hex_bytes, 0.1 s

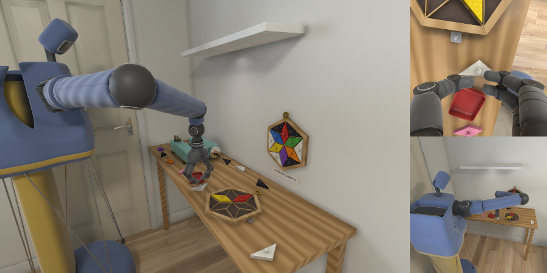R -51 492 951, 0 100 0, -86 0 -51, 17, tips 0 -20 159, 15 19 160, -15 18 160. Base. Camera 1355, -1 27 96, 100 4 0

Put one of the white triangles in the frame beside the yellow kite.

800800800800800800E40800800800800800800800800800800800800
